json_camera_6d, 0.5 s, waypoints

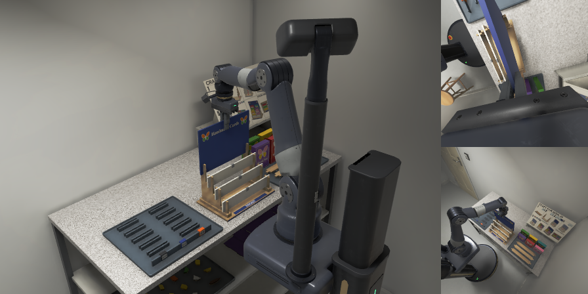R 19 -85 1665, 2 88 47, -70 -32 64, 6. Base. Camera 1821, -2 -89 -46
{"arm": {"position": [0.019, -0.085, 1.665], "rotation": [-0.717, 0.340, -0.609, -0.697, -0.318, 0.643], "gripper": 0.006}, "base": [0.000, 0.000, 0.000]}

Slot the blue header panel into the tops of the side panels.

{"arm": {"position": [0.019, -0.083, 1.667], "rotation": [-0.716, 0.340, -0.609, -0.697, -0.318, 0.642], "gripper": 0.024}, "base": [0.000, 0.000, -0.001]}
